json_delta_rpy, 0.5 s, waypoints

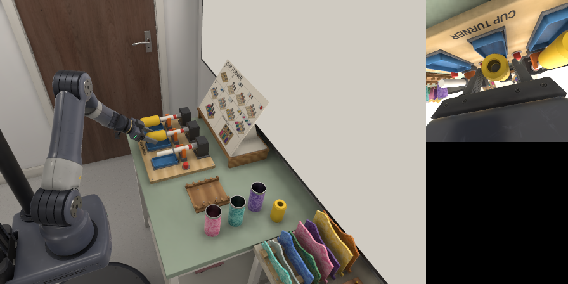R 433 426 79, 77 -1 -64, 1 100 1, 66. Base. Camera 255 -669 977, 31 70 -65, 93 -37 5

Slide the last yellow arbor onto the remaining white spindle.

{"arm": {"position": {"x": 16.5, "y": -27.3, "z": 59.2}, "rotation": {"roll": 4.9, "pitch": 0.7, "yaw": -6.1}}, "base": {"forward": -0.2, "left": 0.2, "turn_left": 0.0}}
